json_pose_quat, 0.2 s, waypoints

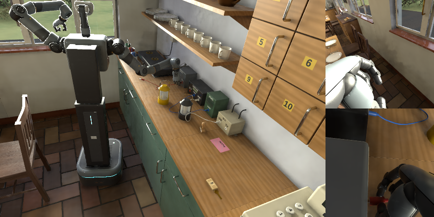R 247 -773 931, 37 -30 -88, -88 19 -44, 0, tips 14 34 107, 25 56 109, 6 45 64, -13 42 57. L 400 283 1344, 41 -5 -91, 4 -100 7, 13, tips 17 -26 107, 26 -67 109, 6 -44 75, -13 -40 67. Base. Camera -1557 -362 1892, 81 -12 -57, -10 -99 7
{"right": {"position": [0.247, -0.773, 0.931], "rotation": [0.060, -0.589, 0.770, -0.238], "gripper": 0.000, "thumb": [0.014, 0.034, 0.107], "index": [0.025, 0.056, 0.109], "middle": [0.006, 0.045, 0.064], "ring": [-0.013, 0.042, 0.057]}, "left": {"position": [0.400, 0.283, 1.344], "rotation": [0.030, 0.977, 0.024, 0.209], "gripper": 0.013, "thumb": [0.017, -0.026, 0.107], "index": [0.026, -0.067, 0.109], "middle": [0.006, -0.044, 0.075], "ring": [-0.013, -0.040, 0.067]}, "base": [0.000, 0.000, 0.000]}

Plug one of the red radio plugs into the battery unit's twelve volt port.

{"right": {"position": [0.253, -0.787, 0.931], "rotation": [0.059, -0.590, 0.768, -0.241], "thumb": [0.021, 0.055, 0.094], "index": [0.023, 0.035, 0.094], "middle": [0.006, 0.044, 0.065], "ring": [-0.013, 0.042, 0.058]}, "left": {"position": [0.401, 0.282, 1.344], "rotation": [0.029, 0.977, 0.024, 0.208], "thumb": [0.017, -0.025, 0.108], "index": [0.025, -0.067, 0.109], "middle": [0.006, -0.044, 0.076], "ring": [-0.013, -0.041, 0.067]}}
